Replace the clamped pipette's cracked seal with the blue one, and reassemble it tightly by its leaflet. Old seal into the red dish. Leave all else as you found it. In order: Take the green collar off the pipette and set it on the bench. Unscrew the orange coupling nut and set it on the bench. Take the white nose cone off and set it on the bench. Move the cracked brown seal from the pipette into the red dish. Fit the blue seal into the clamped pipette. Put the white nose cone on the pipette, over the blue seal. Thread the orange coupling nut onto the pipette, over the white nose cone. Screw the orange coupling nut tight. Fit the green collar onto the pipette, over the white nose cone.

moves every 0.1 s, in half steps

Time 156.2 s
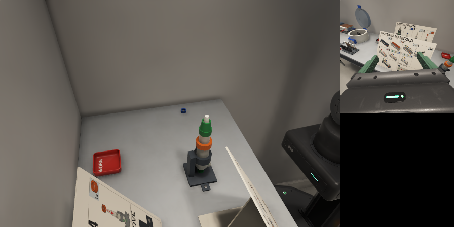C540 R602578318423529444439488578110e635511425

R500500500500500500460
R491502502496504496460
R480504507489512488460
R465506515481524476500
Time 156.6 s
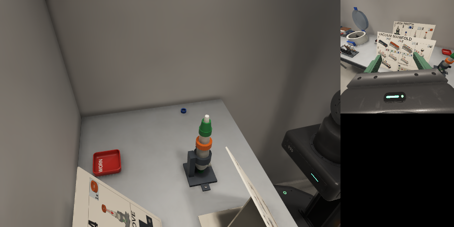C540 R600578319422531446442494581089e635511425

R453508523472534466471
R442512531461544460500
R436514539453554456500
R437516543449558455500
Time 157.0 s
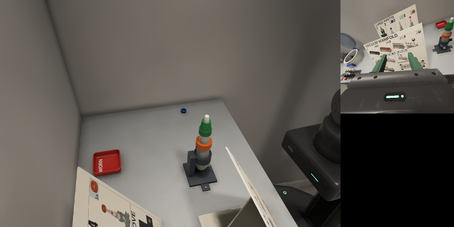C540 R587581326417544464481537591060e639511426

R441516542447560456500
R445516544446562457500
R451518544445562460500
R457516544444564464500
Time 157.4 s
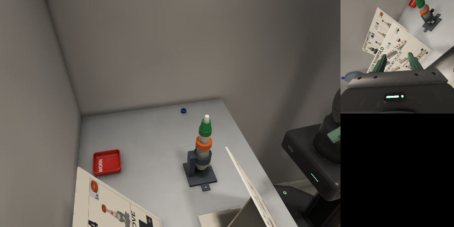C540 R575585336421559481535568564060e644511425

R460516542444564467500
R464516541445566469500
R467516538446566470500
R470516535446566473500
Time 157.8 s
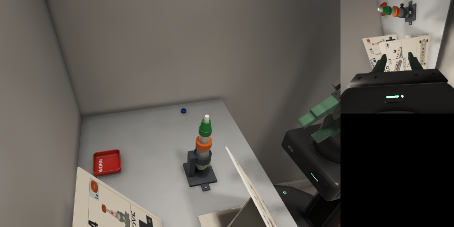C540 R567588344430571491571570505060e649511422

R473514535446568476500
R476514533446570476500
R476514530446570476500
R476514527447570477500
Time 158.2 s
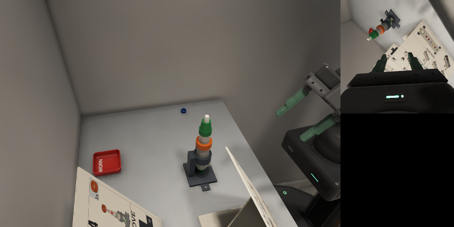C540 R562592351441580494567545442060e652510419

R478512523449570479500
R478510520449570479500
R478510520449572479500
R476508519449572479500
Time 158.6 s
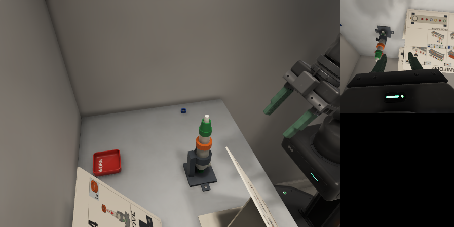C540 R557594356451586490528505404060e653510414

R475508514450572480500
R474508513452572479500
R474506513452574479500
R471504513452574479500
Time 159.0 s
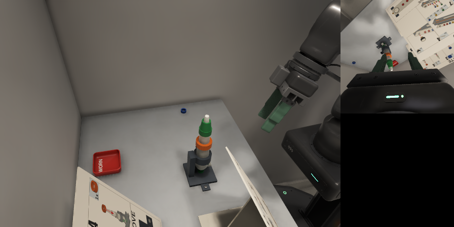C540 R551596359458589483471468410060e652509408

R470502511452572479500
R467502511452572479500
R465502512452574479500
R461498513452574479500
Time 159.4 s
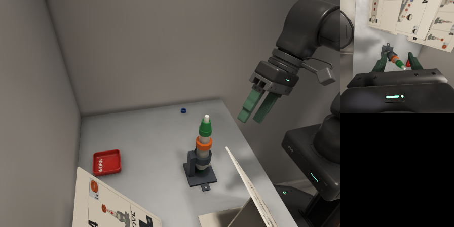C540 R544596361460587472425451456060e649508403

R460496515450572477500
R457494515449572479500
R457494517449572479500
R454494520447570477500
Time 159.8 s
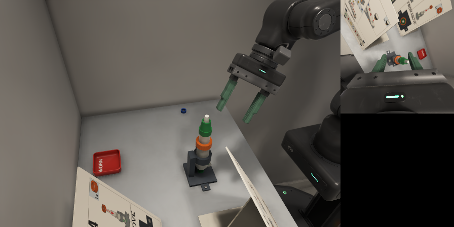C540 R534595365456581462410462522060e644508400

R451490523447568477500
R452490524452564479500
R458490525457556482500
R468492521465544485500
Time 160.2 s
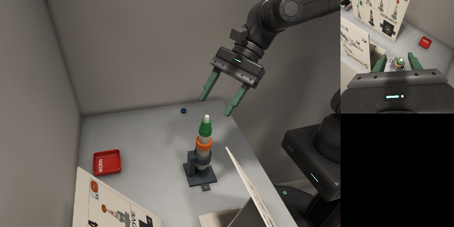C540 R524593370449574456428491569060e638508398

R476492516475530490500
R488496508488516495500
R497498503
hold
hold
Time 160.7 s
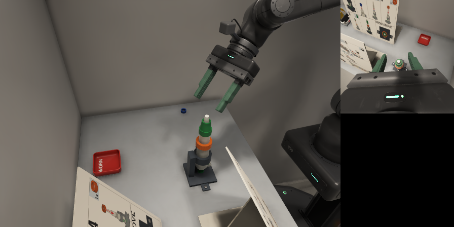C540 R521592371447572455435500576060e636508398

R500500500499500501500
hold
hold
R503502500
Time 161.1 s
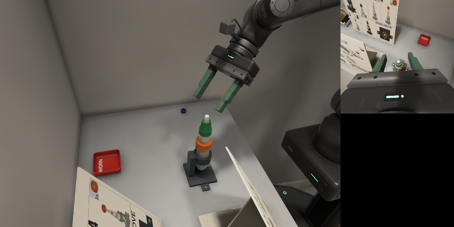C540 R521592371447572455435500576060e636508398

R501518501
R499538501
R499556501501500499500
R499564501
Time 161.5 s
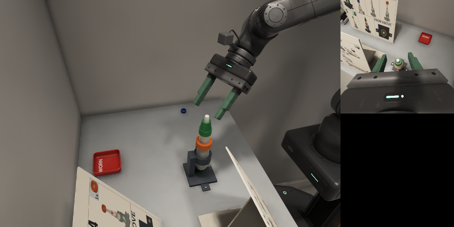C540 R521600372447572455435500576060e632508397

R499562501
R500556500
R503544500
R503532500
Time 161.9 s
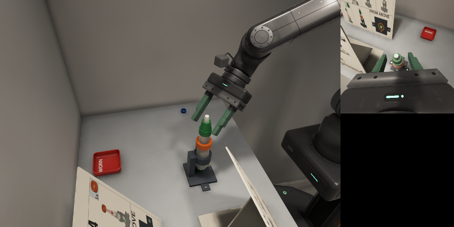C540 R521612372447572455435500576060e624509396

R503522500
R501516499
R500508500
hold
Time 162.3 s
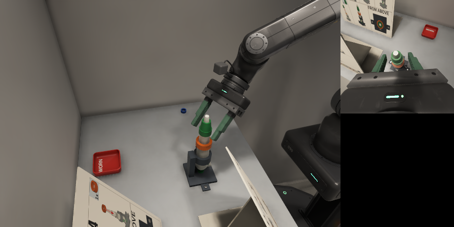C540 R521616372447572455435500576060e621509396

hold
R503498500500500500460
R501498499500500500460
R500500500500500500460
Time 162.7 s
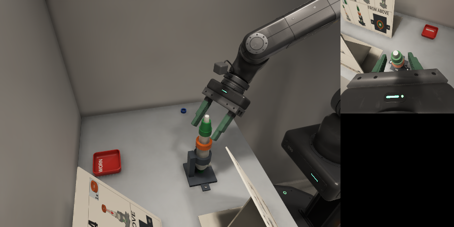C540 R521616372447572455435500576060e621509396

R500500500
R501500501500500500460
R501498501500500500466
hold
R501496501
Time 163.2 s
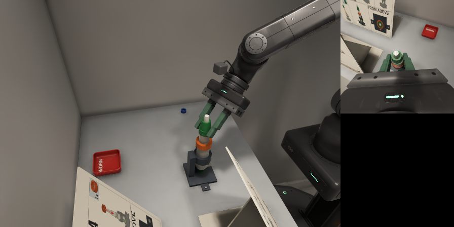C540 R521616372448572455435500576033e620509396

R501492501
hold
R503494500
hold
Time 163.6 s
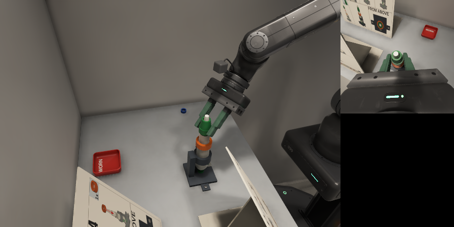C540 R521615372447572455435500576033e621509396

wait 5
R503498500
hold
hold
hold
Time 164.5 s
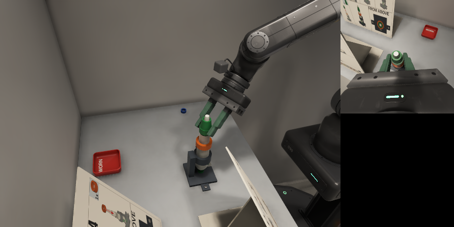C540 R521615372448572455435500576033e621509396

R501490499
R501478499
R503462500
R501450501
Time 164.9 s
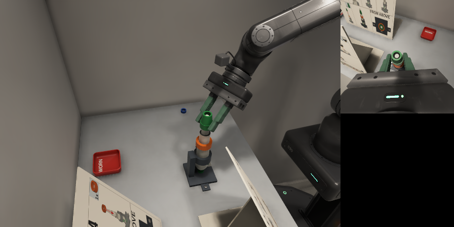C540 R521609372448572455435500576033e625509396

R500442500
R497440503500502500500
R489454521500506500500
R478474541500510500500
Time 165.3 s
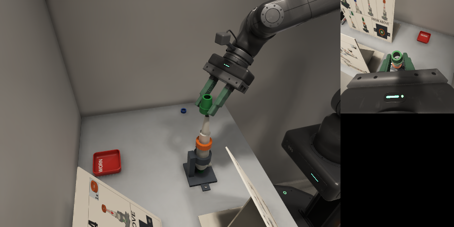C540 R519598375446572457437500578033e632508397

R463508563500514503500
R455542578501518501500
R456572574500518500500
R464590562500516500500
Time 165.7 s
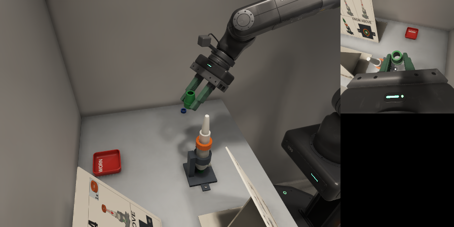C540 R510609390441572463447500585033e621509398

R473602548500512500500
R481608536500508500500
R487610528501506501500
R492610521501506501500
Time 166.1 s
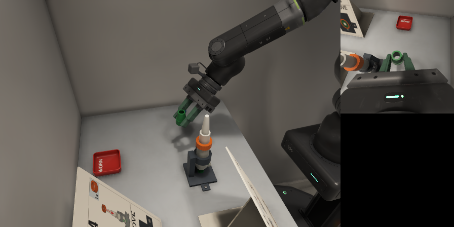C540 R506633398439572467453500588033e600515402

R495604512500504500500
R498594507
R498576504
R501560501500500500500
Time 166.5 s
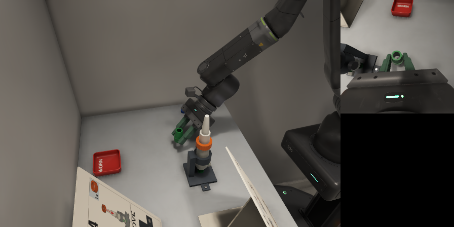C540 R505653399438572468454500589033e583524407

R503542500
R503528500
R503520497
R503516497
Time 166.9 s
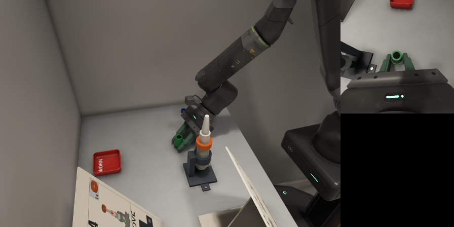C540 R505659399438572468454500589033e576529410

R503508500
hold
hold
R503504500501500499527
hold
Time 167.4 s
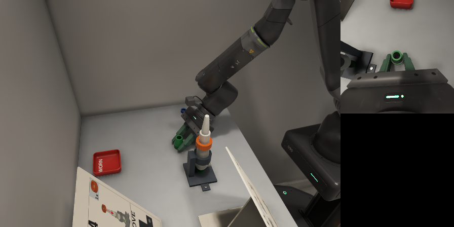C540 R505659399438572468454500589033e575529410

hold
hold
hold
hold
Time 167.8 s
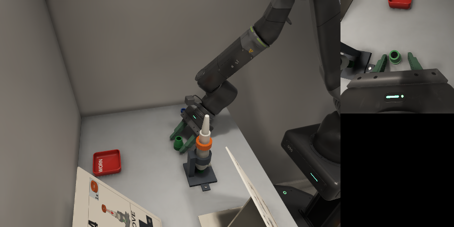C540 R504659400438572468455500589059e575529411

hold
hold
R520488498
R542468502502498496500
